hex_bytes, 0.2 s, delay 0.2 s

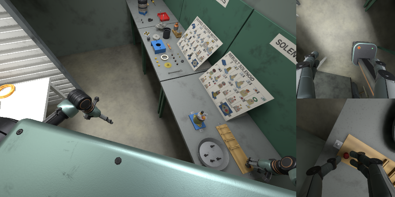R 613 822 12, -3 100 2, -76 -3 65, 20, tips 0 -19 146, 12 18 147, -12 18 147. L -288 680 256, 0 100 0, 97 0 -25, 126, tips 0 75 145, 12 -74 147, -12 -74 147. Base. Camera 1660, 0 86 50, 100 0 0

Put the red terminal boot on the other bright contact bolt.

808801830800800800D72800800800800800800800800800800800800800800800000800800800800800800800800800800800800
